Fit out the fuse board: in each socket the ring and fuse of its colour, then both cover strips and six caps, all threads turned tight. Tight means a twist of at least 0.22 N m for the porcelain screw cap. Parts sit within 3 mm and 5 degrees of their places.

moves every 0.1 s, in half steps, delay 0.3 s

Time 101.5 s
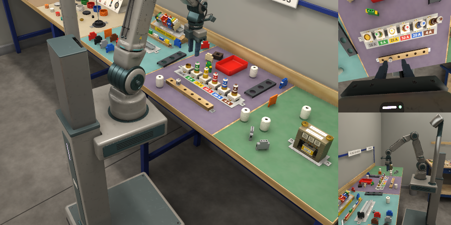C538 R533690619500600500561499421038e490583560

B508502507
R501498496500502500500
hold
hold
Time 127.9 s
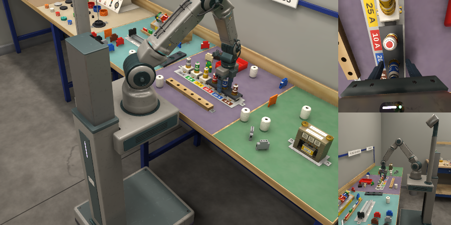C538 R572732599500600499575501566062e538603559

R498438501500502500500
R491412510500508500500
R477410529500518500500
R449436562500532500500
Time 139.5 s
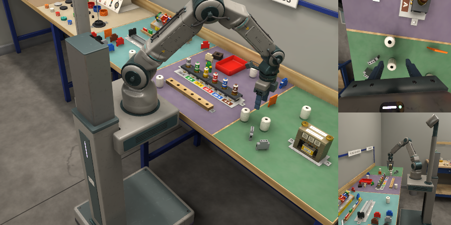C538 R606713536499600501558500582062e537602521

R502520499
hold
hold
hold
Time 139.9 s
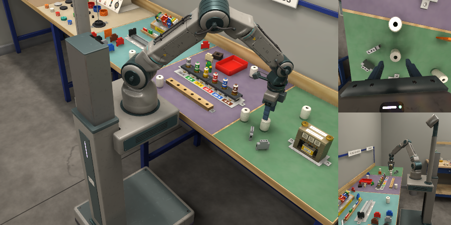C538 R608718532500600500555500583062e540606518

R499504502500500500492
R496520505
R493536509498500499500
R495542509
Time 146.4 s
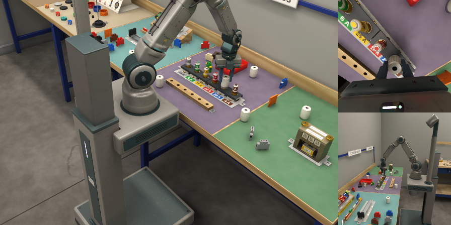C538 R572720599500600499599500488036e527596564

R499504496502622501500
R497504495502622501500
R497504495502622501500
R497504495502622501500
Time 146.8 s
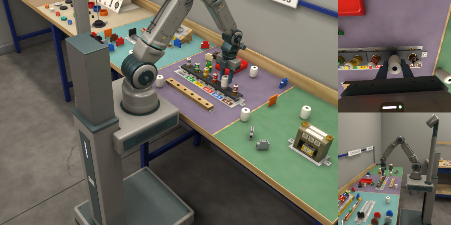C538 R573720599500600499552499415036e523595571

R497504495502624499500
R497504495502624499500
R497504497502622499500
R497504497502622499500
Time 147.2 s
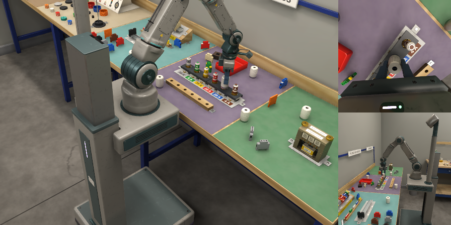C538 R573720599500600499455499410036e518596578

R497504497501622498500
R499502498501622498500
R499502498501622498500
R499502498501622498500
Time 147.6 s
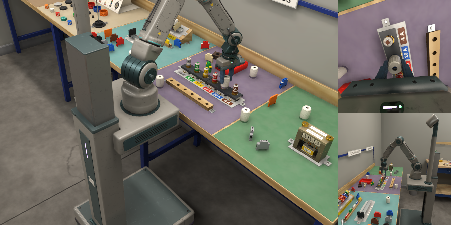C538 R572720598499600499402499479036e514598586

R499502498501624498500
R499502498501624498500
R499502498499614498500
R501502496499572498500
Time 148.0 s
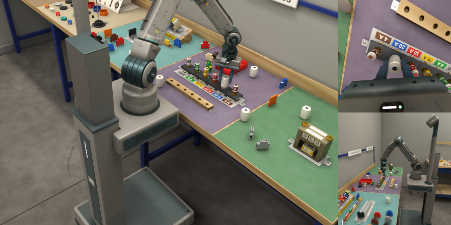C538 R572720599499600500422499563036e509601594

R501502496499528498500
hold
hold
hold
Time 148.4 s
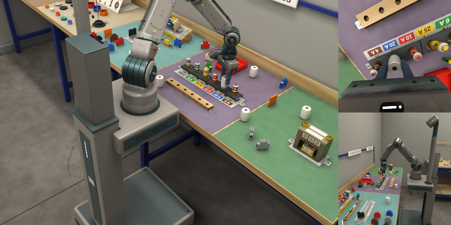C538 R572720599499600500466500594036e506604600

R501504496
hold
R501506496
hold
hold
R501506498
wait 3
R500506500
R502506499
R501506496
hold
hold
R499504498
hold
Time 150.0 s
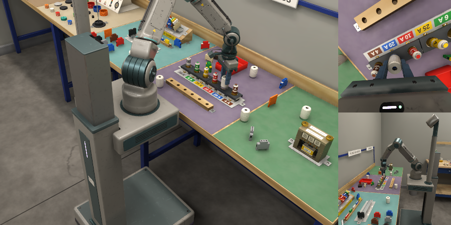C538 R572720599500600500466500594036e506604600

R499506498
R498506499
R499506502
hold
R502506501
hold
R504506501
hold
R505506497
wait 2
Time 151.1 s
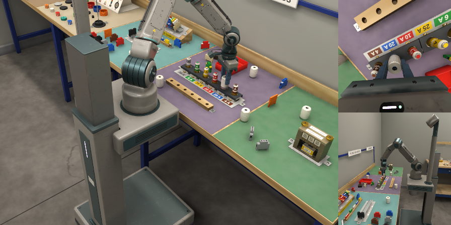C538 R572720599499600500466500594036e506605600

R505506497
R504504495
R502506494
hold
R500506494
R498506491
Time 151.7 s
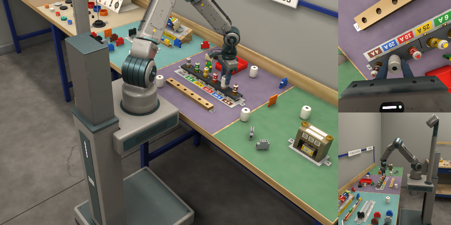C538 R572720599500600500466500594036e506604600

R498504493
R495506495
hold
R495506496
R493506496
R492506498
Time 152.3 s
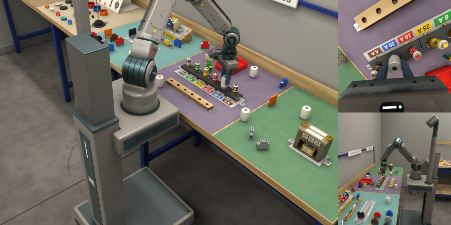C538 R572720599500600500466500594036e506604599

R494506500
R496506501
R497506503
R499506504
R501506504
R503506503
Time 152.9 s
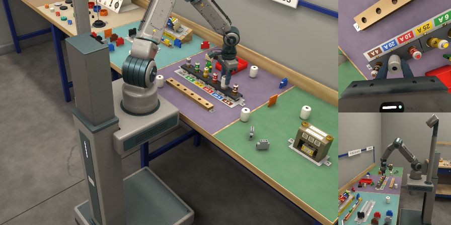C538 R572721599500600500467500594036e506604600

R504506501500502500500
hold
R503506503
R505506504
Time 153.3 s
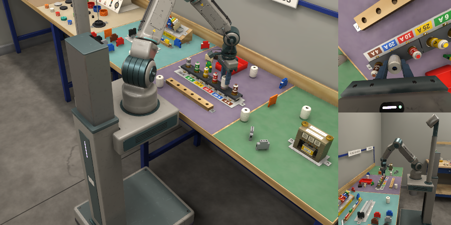C538 R572721599500600500467500594036e506605600

R507506504
R510506503
hold
R502502501
hold
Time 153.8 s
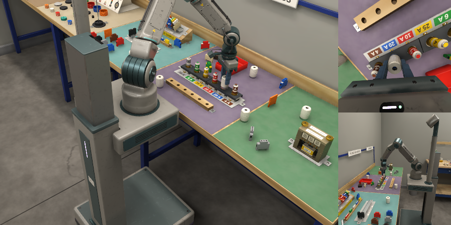C538 R572720599500600500467500594036e506605600

hold
hold
hold
R500500500
hold
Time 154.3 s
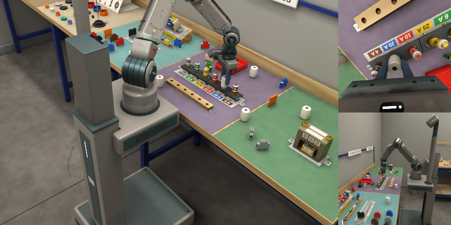C538 R572721599500600500467500594036e506604600

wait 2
R502500501500450500511
R502502501498400499500
R504502501498382499500
R502500501500380500500
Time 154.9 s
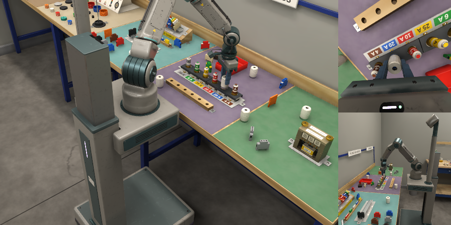C538 R572721599500600500455500589046e507604598

R499498502500380500500
R500498500500380500500
R500500500499380502500
R500500500499380502500
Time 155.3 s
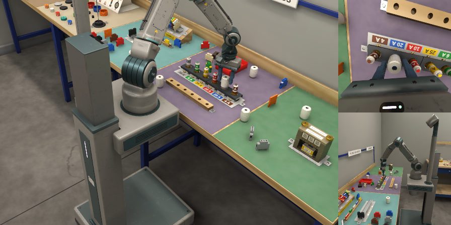C538 R572721599500600500405500532047e511599590

R500500500500380500500
R500500500500380500500
R500500500500380500500
R500500500500380500500
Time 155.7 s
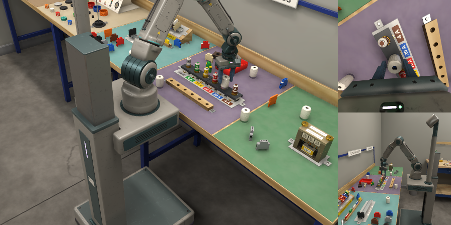C538 R572721599500600500416500446047e516597582

R500500500500380500500
R500500500500380500500
R500500500500380500500
R500500500498380499500
